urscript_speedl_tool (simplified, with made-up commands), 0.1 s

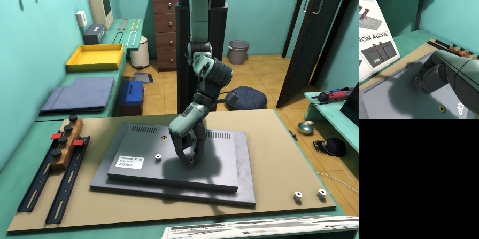R 29 518 462, 14 93 -35, -94 1 -35, 3, tips 20 41 148, 21 71 150, 8 54 75, -14 52 68. Base. Camera 595, -1 62 78, 100 1 0

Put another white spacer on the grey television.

speedl(in_tool([-0.013, 0.002, 0.000, 0.02, 0.45, 0.01]), a=5)
rq_move(254)
set_thumb([0.000, 0.000, 0.000])
set_index([0.000, 0.000, 0.000])
set_middle([0.000, 0.000, 0.000])
set_ring([0.000, 0.000, 0.000])
set_base([0.000, 0.000, 0.00])
